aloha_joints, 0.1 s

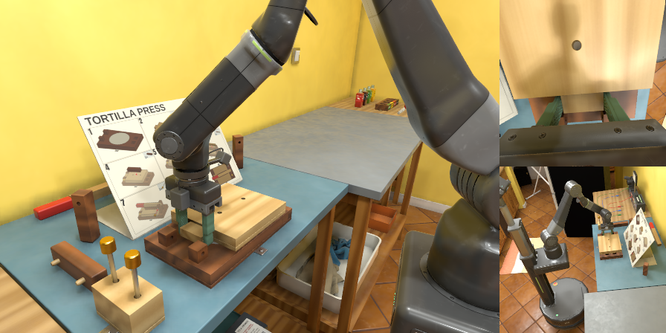R joints -20 48 87 0 45 117, 559 107 54, 0 -1 -100, -99 13 0, 60. Torso joints 503. Base. Camera 202 556 429, 43 -83 -37, -88 -47 2
[-0.342, 0.839, 1.519, -0.008, 0.786, 2.046, 0.55, 0.503, 0.000, 0.000, 0.000]

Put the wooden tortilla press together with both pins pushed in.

[-0.354, 0.847, 1.508, -0.020, 0.799, 2.067, 0.45, 0.503, 0.000, 0.000, 0.000]
